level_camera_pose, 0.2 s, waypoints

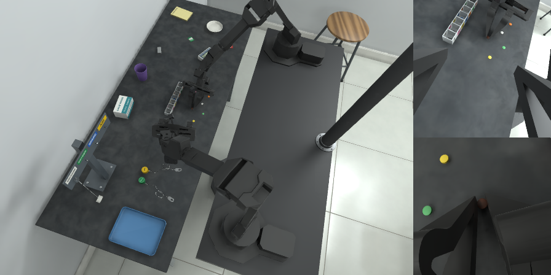R -4 1063 704, -25 73 -63, -93 0 37, 9. L -57 890 518, 10 62 78, 99 -2 -11, 66. Camera 1073, 5 89 45, 100 -6 0
R499766426475573437407500537009 L486722379510562578599498489066

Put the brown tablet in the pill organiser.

R499766426475574437407500537007 L486722380510562578599498489066
